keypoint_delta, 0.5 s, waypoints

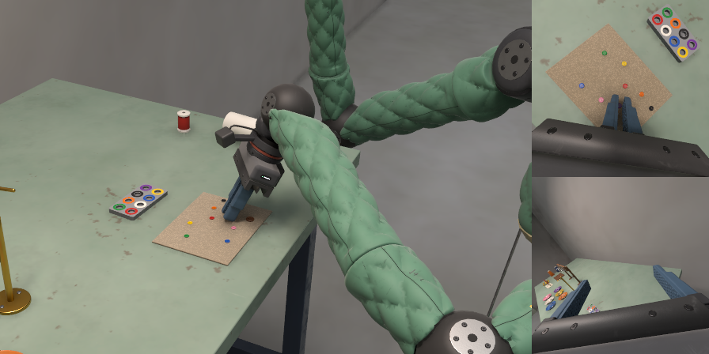R -68 317 1466, -93 18 -33, -31 16 94, 110. L -30 665 1034, -43 90 -9, -21 0 98, 9. Camera 683, 2 50 87, 100 -5 0

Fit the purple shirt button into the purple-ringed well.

R500500500 L496493502501501495500501504
